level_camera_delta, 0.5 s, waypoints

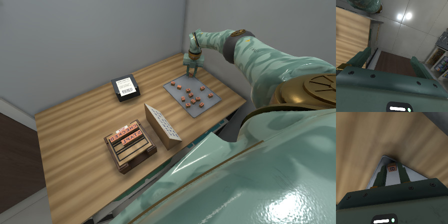R 142 534 643, 0 100 0, 98 0 -20, 31. L -520 211 -171, 0 100 0, -76 0 -65, 110. Base. Head -40 56. Camera 559, 0 83 56, 100 0 0

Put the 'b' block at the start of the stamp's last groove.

R500500500500500500469 L500500500 B500500500
